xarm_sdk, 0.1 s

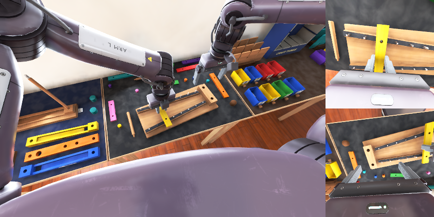R 466 -282 941, 0 0 -100, -9 100 0, 110. L 418 -65 825, -1 0 -100, 24 -97 0, 27. Base. Camera 121 -15 1365, 48 -9 -87, -19 -98 0
right.set_servo_cartesian([465.6, -282.4, 941.5, 179.9, -0.2, -174.6])
right.set_gripper_position(850)
left.set_servo_cartesian([418.2, -65.2, 824.7, -179.8, 0.3, 13.6])
left.set_gripper_position(208)
base.move(0.0, 0.0, 0.0)

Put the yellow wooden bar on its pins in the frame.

right.set_servo_cartesian([465.5, -282.4, 941.6, 179.9, -0.2, -174.6])
left.set_servo_cartesian([418.7, -65.0, 813.7, -179.9, 0.1, 13.7])
left.set_gripper_position(3)
